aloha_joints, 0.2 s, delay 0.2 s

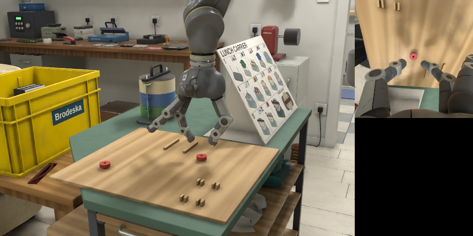R joints -15 37 13 119 -27 29 31, 475 209 77, 2 0 -100, 100 10 2, 37, tips 0 -32 176, 30 124 158, 0 28 178, -30 125 156. Torso joints 758. Base. Camera 59 1044 415, 48 -83 -30, -87 -50 -2
[-0.268, 0.641, 0.231, 2.083, -0.476, 0.502, 0.546, 0.24, 0.000, -0.032, 0.176, 0.030, 0.124, 0.158, 0.000, 0.028, 0.178, -0.030, 0.125, 0.156, 0.758, 0.000, 0.000, 0.000]

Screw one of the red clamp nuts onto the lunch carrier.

[-0.291, 0.692, 0.204, 2.074, -0.481, 0.451, 0.576, 0.24, 0.000, -0.032, 0.175, 0.030, 0.125, 0.157, 0.000, 0.029, 0.178, -0.030, 0.124, 0.156, 0.758, 0.000, 0.000, 0.000]
